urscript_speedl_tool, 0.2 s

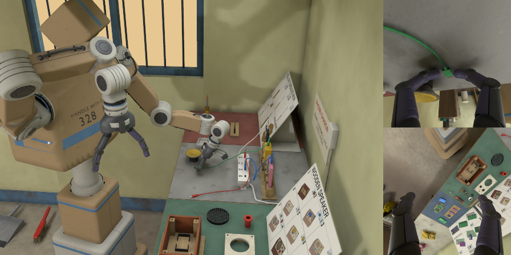R -197 602 928, 0 100 0, 87 0 49, 126, tips 0 -74 146, 0 74 147. L 28 1048 1542, -38 92 13, -31 0 -95, 23, tips 0 20 130, 0 -20 131. Base. Camera 1854, 0 48 88, 100 1 0

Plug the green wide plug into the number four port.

speedl(in_tool([0.000, 0.000, 0.000, 0.00, 0.00, 0.00]), a=5) # right
rq_move(0) # right
set_thumb([0.000, 0.000, 0.000]) # right
set_index([0.000, 0.000, 0.000]) # right
speedl(in_tool([-0.002, 0.008, 0.029, -0.03, -0.12, -0.04]), a=5) # left
rq_move(208) # left
set_thumb([0.000, 0.000, 0.000]) # left
set_index([0.000, 0.000, 0.000]) # left
set_base([0.000, 0.000, 0.00])
